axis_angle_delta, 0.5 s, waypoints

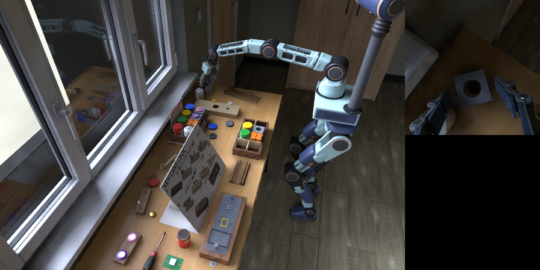R 797 -152 80, 26 -22 -94, -64 -77 0, 78. Base. Camera 214 1586 1214, 26 -71 -66, -95 -31 -3

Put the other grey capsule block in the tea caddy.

position: 0.2 -0.1 -0.5; rotation: -0.17 -0.98 0.13 0.1; gripper: 5.2
base: 0.0 0.0 0.0
